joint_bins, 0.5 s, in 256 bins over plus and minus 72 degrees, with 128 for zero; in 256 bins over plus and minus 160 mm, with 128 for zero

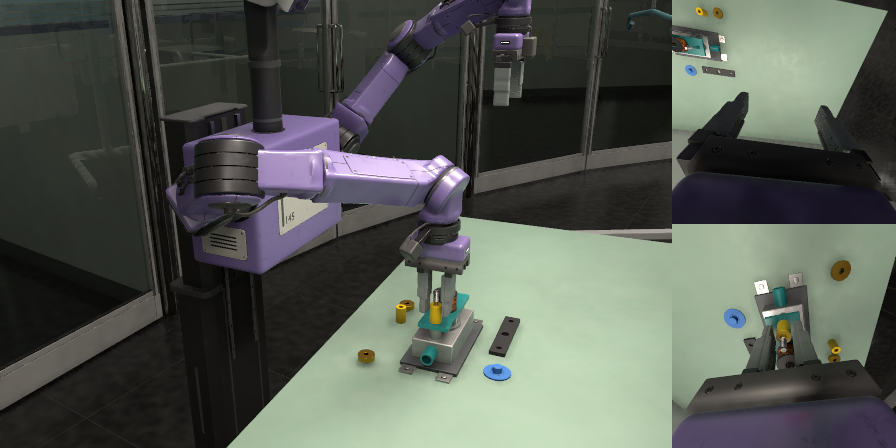R joints 125 41 59 108 -40 -91 -9, 475 -159 106, 0 0 -100, -100 -4 0, 27. L joints 153 35 54 76 9 -139 86, 475 242 393, 0 0 -100, 0 100 0, 94. Torso joints 684. Base. Camera 793 -1079 609, -45 82 -35, 88 47 -3

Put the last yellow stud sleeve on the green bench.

133 128 131 126 137 120 130 35 128 128 128 128 128 128 128 255 128 128 128 128
